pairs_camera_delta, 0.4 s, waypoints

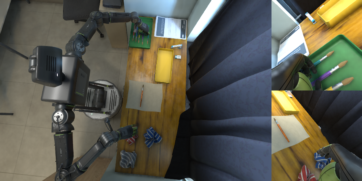R -60 263 937, -1 20 98, 96 -27 6, 96, tips 15 -12 123, 21 106 124, 4 106 125, -13 107 122, -28 104 102. L 70 -523 1278, -11 19 98, -99 -9 -10, 9, tips 18 -30 107, 18 -64 108, 6 -43 75, -10 -40 66, -21 -39 60. Base. Camera 1922, 0 -20 -98

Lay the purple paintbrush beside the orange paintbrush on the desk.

R: position x=+0 y=+0 z=+0 | L: position x=+3 y=+3 z=+16 rotation rx=+0.0 ry=+0.9 rz=-0.2 grip=-1 index index_x=+0 index_y=+0 index_z=+0 middle middle_x=+0 middle_y=+0 middle_z=+0 ring ring_x=+0 ring_y=+0 ring_z=-1 little little_x=+0 little_y=+0 little_z=+0 | base forward=+0 left=+0 turn_left=+0.0
